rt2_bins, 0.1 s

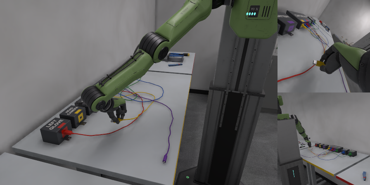R 361 -461 73, -25 9 -97, -97 -1 25, 9, tips 13 33 124, 24 57 126, 6 57 125, -10 42 56. Base. Camera 978 -97 517, -84 -36 -41, -40 92 -1

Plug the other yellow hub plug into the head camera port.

0 129 128 128 128 128 128 255 128 128 128 128 128 128 128 128 128 128 128 128 144 128 120
